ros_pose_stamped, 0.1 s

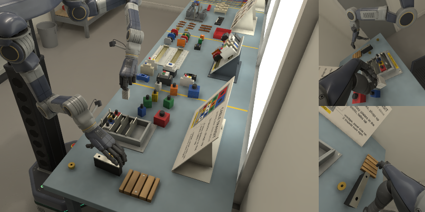R 481 -314 97, -1 -9 -100, 100 -10 0, 96, tips 15 -36 106, 21 130 107, 4 130 108, -12 131 105, -31 124 85. L 402 55 168, 0 0 -100, -12 99 0, 6, tips 15 -35 124, 24 -55 125, 7 -57 125, -10 -41 57, -22 -42 51. Base. Camera 877 -953 960, -22 74 -63, 95 32 5
right_pose: {position: {x: 0.4806, y: -0.3136, z: 0.0973}, orientation: {x: 0.739, y: 0.672, z: -0.034, w: 0.028}}
right_gripper: {position: 0.0960}
right_thumb: {thumb_x: 0.0149, thumb_y: -0.0361, thumb_z: 0.1058}
right_index: {index_x: 0.0209, index_y: 0.1296, index_z: 0.1070}
right_middle: {middle_x: 0.0040, middle_y: 0.1304, middle_z: 0.1084}
right_ring: {ring_x: -0.0124, ring_y: 0.1310, ring_z: 0.1049}
right_little: {little_x: -0.0307, little_y: 0.1239, little_z: 0.0848}
left_pose: {position: {x: 0.4024, y: 0.0551, z: 0.1678}, orientation: {x: 0.062, y: -0.998, z: -0.002, w: 0.002}}
left_gripper: {position: 0.0059}
left_thumb: {thumb_x: 0.0154, thumb_y: -0.0353, thumb_z: 0.1239}
left_index: {index_x: 0.0238, index_y: -0.0554, index_z: 0.1252}
left_middle: {middle_x: 0.0067, middle_y: -0.0571, middle_z: 0.1254}
left_ring: {ring_x: -0.0101, ring_y: -0.0414, ring_z: 0.0568}
left_little: {little_x: -0.0218, little_y: -0.0415, little_z: 0.0515}
base: {forward: 0.0000, left: 0.0000, turn_left: 0.000}

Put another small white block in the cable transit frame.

right_pose: {position: {x: 0.4801, y: -0.3135, z: 0.0975}, orientation: {x: 0.739, y: 0.672, z: -0.034, w: 0.028}}
right_thumb: {thumb_x: 0.0150, thumb_y: -0.0356, thumb_z: 0.1065}
right_index: {index_x: 0.0208, index_y: 0.1295, index_z: 0.1071}
right_middle: {middle_x: 0.0040, middle_y: 0.1302, middle_z: 0.1081}
right_ring: {ring_x: -0.0123, ring_y: 0.1312, ring_z: 0.1048}
right_little: {little_x: -0.0308, little_y: 0.1245, little_z: 0.0841}
left_pose: {position: {x: 0.4107, y: 0.0065, z: 0.1683}, orientation: {x: 0.033, y: -0.999, z: 0.000, w: 0.001}}
left_gripper: {position: 0.0000}
left_thumb: {thumb_x: 0.0161, thumb_y: -0.0436, thumb_z: 0.1216}
left_index: {index_x: 0.0226, index_y: -0.0507, index_z: 0.1235}
left_middle: {middle_x: 0.0064, middle_y: -0.0523, middle_z: 0.1234}
left_ring: {ring_x: -0.0104, ring_y: -0.0427, ring_z: 0.0560}
left_little: {little_x: -0.0212, little_y: -0.0410, little_z: 0.0519}
base: {forward: 0.0000, left: -0.0001, turn_left: 0.000}
